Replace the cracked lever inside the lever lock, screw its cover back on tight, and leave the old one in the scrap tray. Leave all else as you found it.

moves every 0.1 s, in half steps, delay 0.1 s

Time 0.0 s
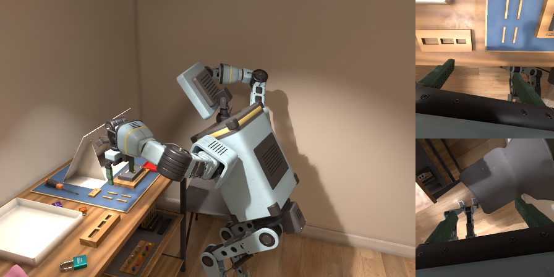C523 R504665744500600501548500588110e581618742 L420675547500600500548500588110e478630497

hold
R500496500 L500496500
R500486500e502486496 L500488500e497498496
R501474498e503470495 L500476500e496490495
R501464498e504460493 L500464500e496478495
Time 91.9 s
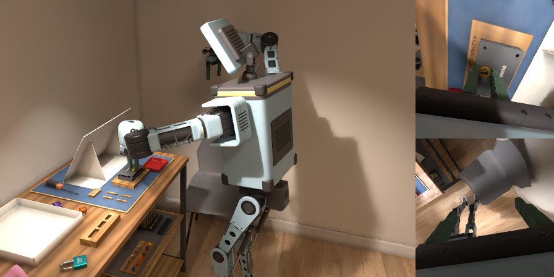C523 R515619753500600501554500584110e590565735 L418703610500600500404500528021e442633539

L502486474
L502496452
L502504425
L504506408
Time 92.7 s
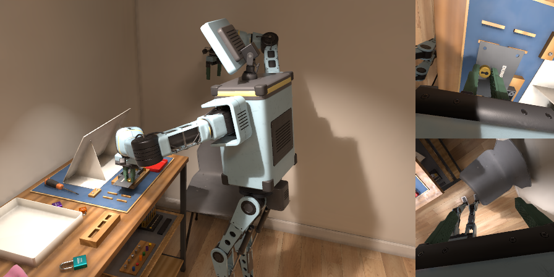C523 R515619752500600500554500584110e590565735 L420702580500600500404500527021e453628516

L501518445
L502522456
L501524467
L500524473
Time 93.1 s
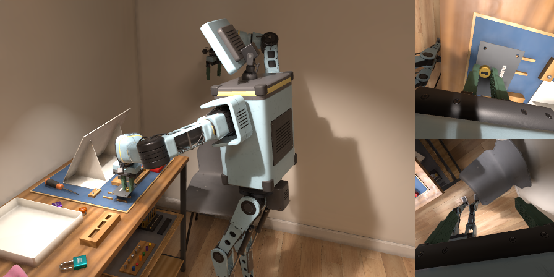C523 R515619753500600500554500584110e590565735 L420706568500600500404500527021e460626508

L500514487
hold
L500498500
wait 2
L498502499501500498500
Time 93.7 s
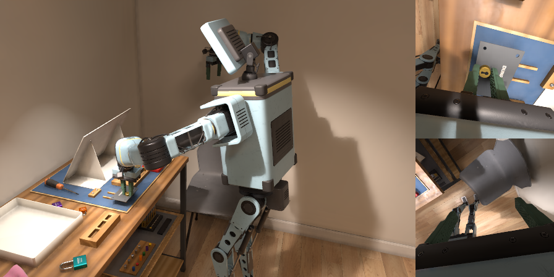C523 R515619753500600501554500584110e590565735 L420709565500600500404500527021e461627507

L496508498
L497510496
L499508497
L498508499
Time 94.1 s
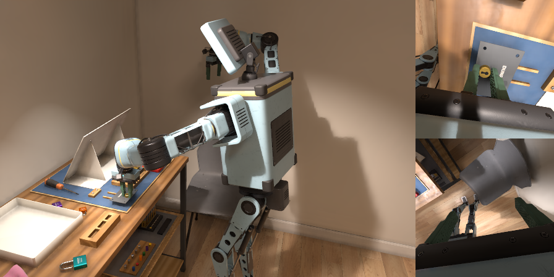C523 R515619753500600501554500584110e590565735 L420710565501600500404501527021e461627507

L498510499
L500510500
L500510500
L500510500
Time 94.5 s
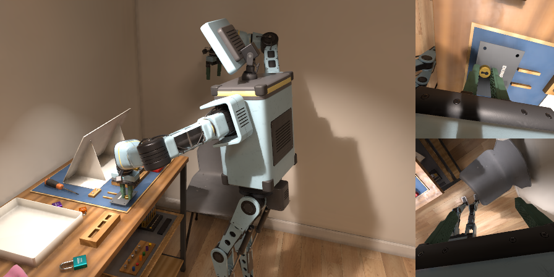C523 R515619753500600501554500584110e590565735 L419713565501600500404501527021e460628508

L500510500
L500498500
L502498501
L499498502
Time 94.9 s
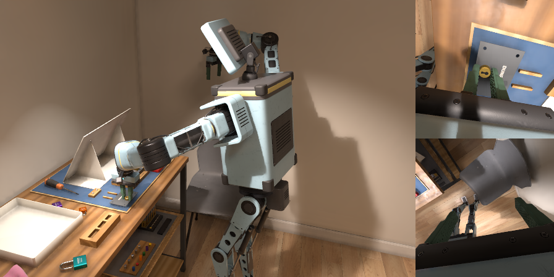C523 R515619753500600500554500584110e590565735 L420714564501600500404501527021e460628508

hold
hold
hold
L500498500500500500512
L499500502
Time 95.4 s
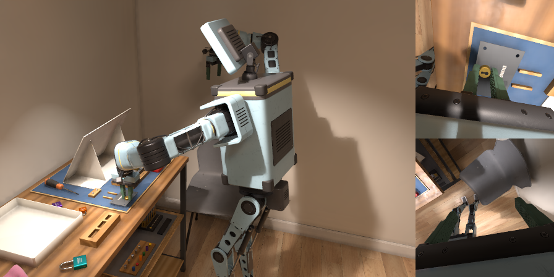C523 R515619753500600501554500584110e590565735 L419714565501600500404501527022e460628508

hold
hold
hold
L501492498502500501500
L500478500
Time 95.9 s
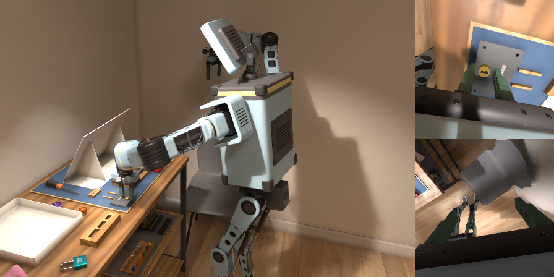C523 R515619753500600500554500584110e590565735 L419714565501600500404501527033e460628508

L500468509500500500503
L499464520500500500508
L495462540
L491456565
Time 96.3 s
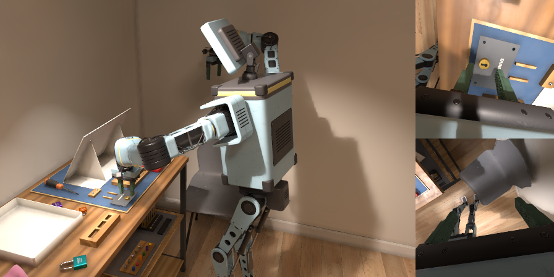C523 R515619753500600501554500584110e590565735 L419708567500600501404500527041e460627508

L488464584
L487478595499502502500
L488490597
L488496597
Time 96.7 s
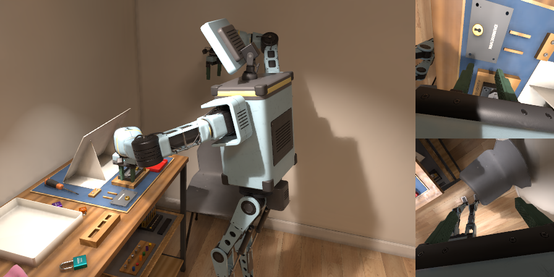C523 R515619753500600501554500584110e590565735 L417700584500600501404500528041e452630518

L490498589
L492498572e472504564
L493498557
L495496545
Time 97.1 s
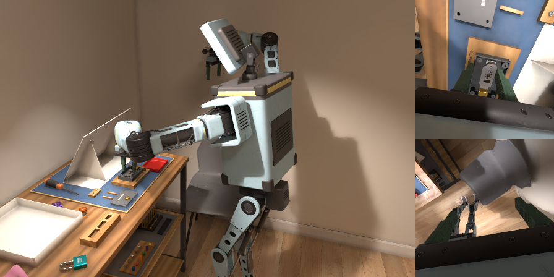C523 R515619753500600501554500584110e590565735 L415700604500600500404500528041e444633534

L497500528
L498498513
hold
hold
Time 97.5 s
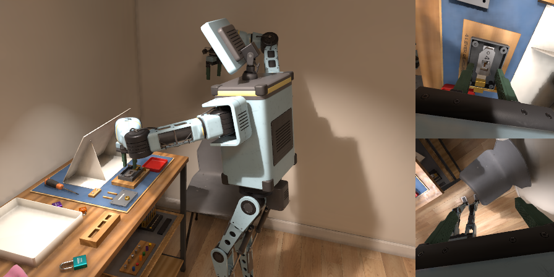C523 R515619753500600501554500584110e590565735 L414700610500600501404500528041e442633540

hold
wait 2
L499502497
hold
hold
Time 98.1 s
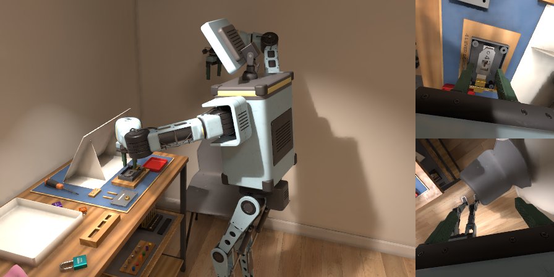C523 R515619753500600500554500584110e590565735 L414700610500600501404500528041e442633540

L500502500
L500514500
L500528500497500501500
L500530500
